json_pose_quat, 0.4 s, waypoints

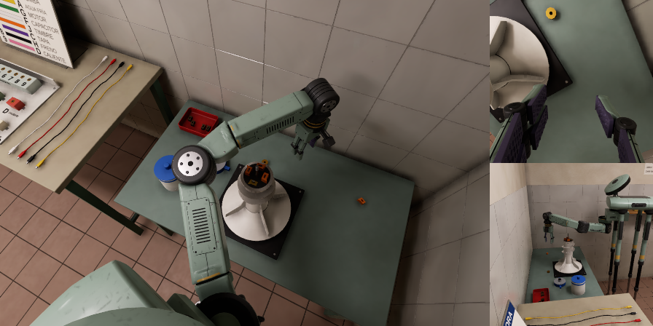R 767 146 257, 0 0 -100, 96 -29 0, 56. Base. Camera 293 -17 1029, 35 32 -88, 64 -77 -3
{"arm": {"position": [0.767, 0.146, 0.257], "rotation": [0.001, 0.802, 0.597, -0.001], "gripper": 0.056}, "base": [0.000, 0.000, 0.000]}

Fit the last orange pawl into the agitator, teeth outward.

{"arm": {"position": [0.766, 0.146, 0.257], "rotation": [0.002, 0.802, 0.597, -0.001]}, "base": [-0.018, -0.060, -0.162]}
